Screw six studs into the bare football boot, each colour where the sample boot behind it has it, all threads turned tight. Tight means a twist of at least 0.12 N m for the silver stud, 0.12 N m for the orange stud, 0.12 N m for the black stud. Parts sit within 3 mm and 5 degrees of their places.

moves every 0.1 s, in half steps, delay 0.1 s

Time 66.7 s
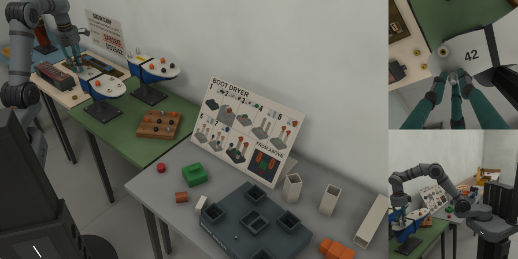C540 R348687592500600500594500466030e339601535

R500500500500494500500
R500500500498464502500
R500500500498430502500
R500502500500408500500
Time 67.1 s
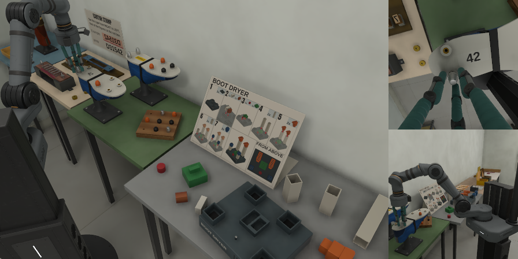C540 R348687592500600500599500484030e340602535

R500500500500398500500
R500500500500394500500
R502500502500394502500
R500500500500394502500
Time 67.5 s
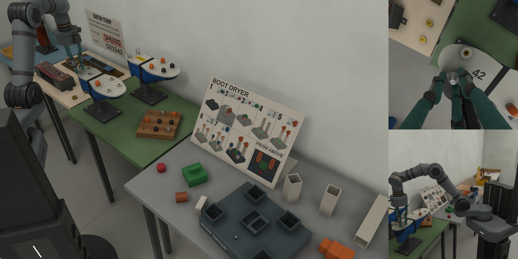C540 R348687592500600500583500556030e341602535

R500500500500392500500
R500500500500392500500
R500500500498394500500
R500500500498394502500
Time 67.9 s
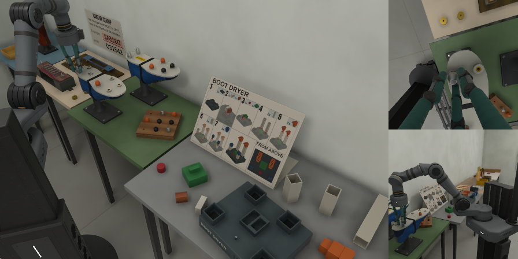C540 R348687592500600500517500599030e343602534

R500500502500392502500
R500500500500394502500
R500500498500394500500
R500500500500394500500e514506499
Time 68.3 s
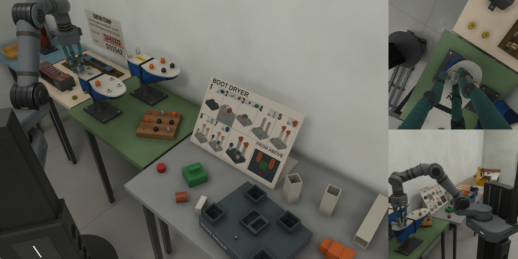C540 R348687592500600500440500580030e345602534

R500500500498394500500
R502500500498394500500
R500500500500394502500
R498500500500392502500
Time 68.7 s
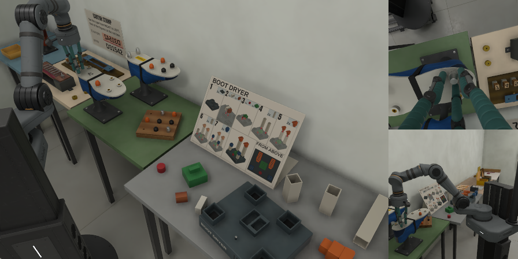C540 R348687592500600500401500513030e347603534

R500500500498394500500
R500502500498394500500
R498502502500394500500
R500500500500392500500
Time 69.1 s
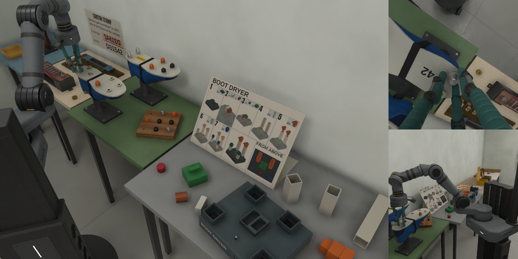C540 R348687592500600500422500438030e348604534

R502498498498392500500
R500500500498392500500
R500500502500402502488
R500500500500436502500
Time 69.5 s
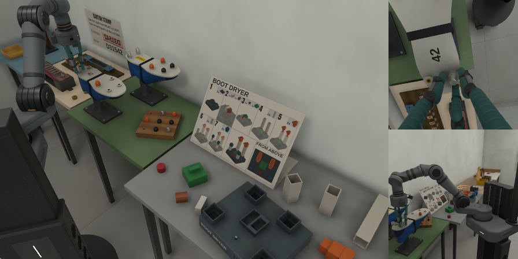C540 R348687592500600500490500400030e349604534

R500500500500472500500
hold
hold
R500500500500500500500
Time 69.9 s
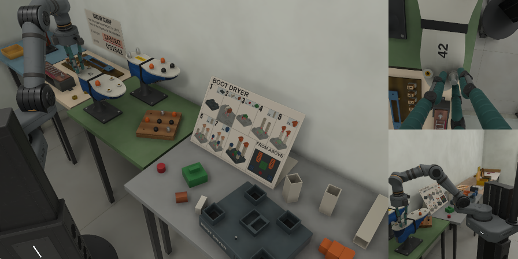C540 R348687592500600500511500401026e349605534

hold
hold
hold
R500500500500534500500
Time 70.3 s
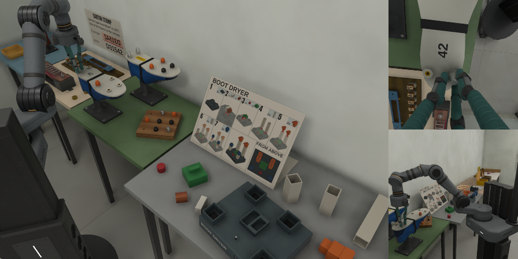C540 R348687592500600500511500401022e349605534

R500500500500570500500
R500500500500590500500
R500500500500598500500e500500500
R500500500500602498500
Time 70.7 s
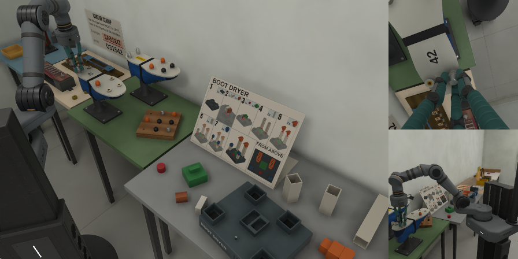C540 R348687592500600500460500408022e348604534

R500500500500604500500
R500500500502604500500
R500500502502604500500
R500500502500602500500
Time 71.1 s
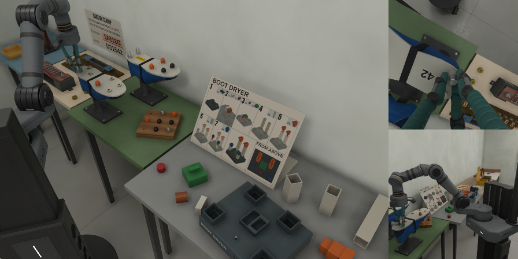C540 R348687592500600500407500463022e348604534

R502500502500596500500
R502500502500574500500
R502500502500550500500
R502500502500536498500
